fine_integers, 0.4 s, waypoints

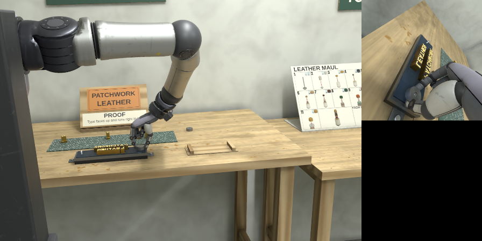R 368 -322 34, 2 7 -100, 21 98 7, 11, tips 14 23 104, 14 56 106, 6 38 53, -9 37 47. Base. Camera -750 -312 435, 95 -12 -28, -14 -99 -3
36762,-32240,3444,3297,31126,1132,1068,1427,2324,10424,1361,5553,10581,564,3751,5281,-881,3654,4687,0,0,0

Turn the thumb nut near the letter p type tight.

36655,-32166,3521,59,31406,1117,964,1417,2309,10426,1389,5658,10581,563,3753,5272,-880,3662,4689,-4,2,1
